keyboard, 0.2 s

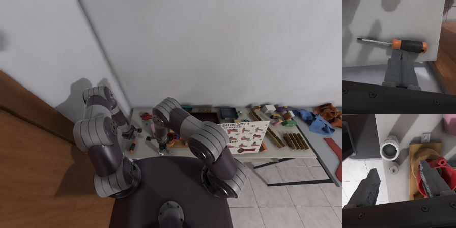R -54 832 279, 1 100 1, -14 -1 99, 70. L -289 834 345, 1 100 0, -26 0 -97, 4. Base. Head 0 56. Camera 1732, 0 83 56, 100 0 0

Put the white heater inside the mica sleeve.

R> a14 f10 s8 L> a5 f1 z3
